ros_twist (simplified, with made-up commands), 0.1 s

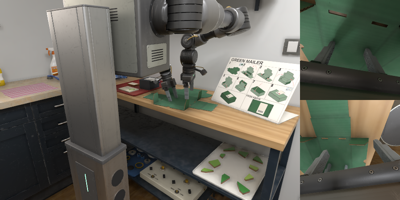R 488 -100 97, 15 2 -99, -97 -19 -15, 110. L 565 47 17, 0 -34 -94, 100 0 0, 72. Base. Camera -509 -540 429, 77 55 -33, 58 -82 -3

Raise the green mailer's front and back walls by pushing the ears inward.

right_twist: {linear: {x: 0.008, y: -0.004, z: -0.136}, angular: {x: 0.05, y: -0.03, z: -0.35}}
right_gripper: {position: 0.110}
left_twist: {linear: {x: 0.000, y: 0.000, z: 0.000}, angular: {x: 0.00, y: 0.00, z: 0.00}}
left_gripper: {position: 0.073}
cmd_vel: {linear: {x: 0.000, y: 0.000}, angular: {z: 0.00}}
